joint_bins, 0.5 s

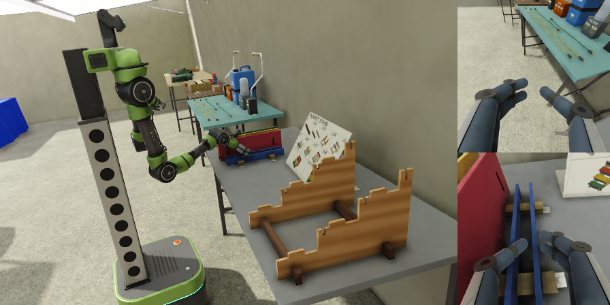R joints -20 1 107 22 -50 94, 619 -46 68, 76 -12 -64, -15 -99 0, 19, tips 0 -18 145, 12 17 147, -12 17 147. L joints 82 6 137 59 -99 79, 282 648 271, 44 69 -57, 85 -53 0, 19, tips 0 18 146, 12 -18 146, -12 -17 147. Torso joints 518. Base. Camera -17 -1588 692, 30 89 -35, 93 -36 -12

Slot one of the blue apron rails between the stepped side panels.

131 133 115 134 133 121 34 128 129 128 128 128 128 128 128 128 128 128 128 128 128 128 37 128 128 128 128 128 128 128 128 128 128 128 128 128
